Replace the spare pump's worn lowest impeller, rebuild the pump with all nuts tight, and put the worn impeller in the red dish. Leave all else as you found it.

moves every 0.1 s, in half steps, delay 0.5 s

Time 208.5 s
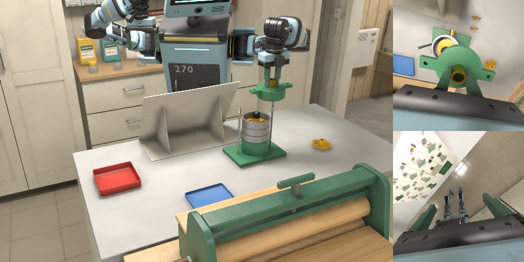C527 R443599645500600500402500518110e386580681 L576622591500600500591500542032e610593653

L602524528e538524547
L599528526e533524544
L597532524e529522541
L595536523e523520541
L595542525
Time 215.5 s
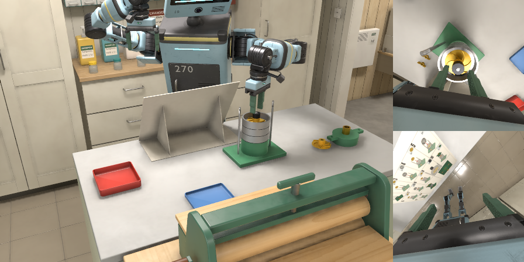C527 R443599645500600500402499518110e386580681 L559646587500600500436500423045e606605647

L504500499
hold
hold
L497514501
L497526503
L499526504
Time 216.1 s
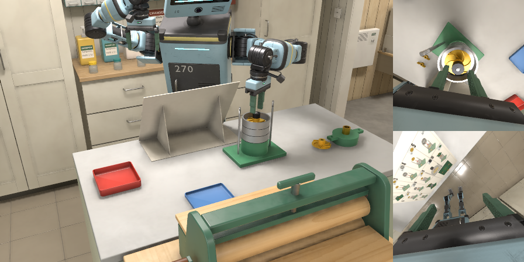C527 R443599645499600500402499518110e386580681 L559646587499600500437500423045e606605647

L500520500
L500512500
L500506500
hold
L500500500500500500460
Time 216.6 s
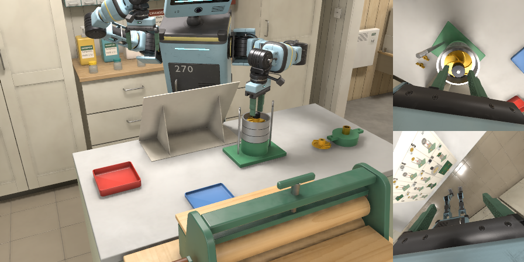C527 R443599645500600500402500518110e386580681 L559650587499600500436500423045e607606647

L498500499500500500460
L498500499500500500460
L500500500500500500470
hold
hold
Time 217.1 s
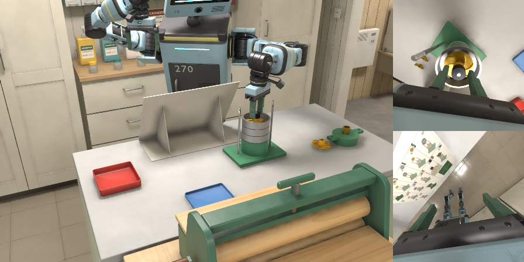C527 R443599645500600500402500518110e386580681 L559652587499600500437500423045e607607647

L500500500500456500500
L500500500500412500500
L500500500500396500500e501494503
L500500500502396501500
L500500500502396501500
L500500500502396501500e501496503
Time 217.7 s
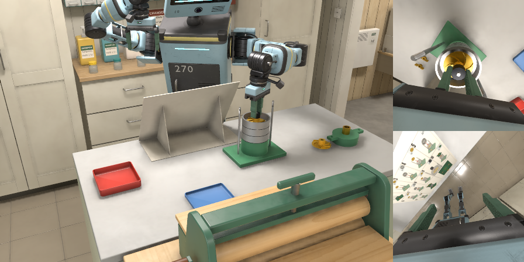C527 R443599645500600500402499518110e386580681 L559652587500600500439500421029e607607647

L500500500502396501500
L500500500501404503500
L500500500501440503500
L500500500501478503500
hold
